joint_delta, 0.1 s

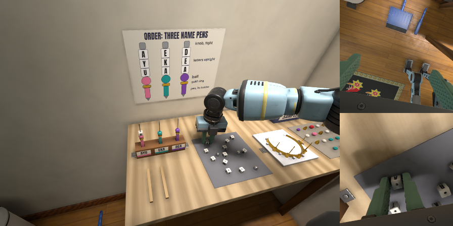R joints 129 49 -110 91 95 -76 60, 559 -307 18, -1 0 -100, -32 -95 0, 21. L joints -1 125 42 98 119 -89 30, 489 381 245, 0 0 -100, 0 -100 0, 110. Torso joints 329. Base. Head -18 36. Camera 222 -27 465, 77 -25 -59, -31 -95 0

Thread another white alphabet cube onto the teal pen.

R500500500500500500500479
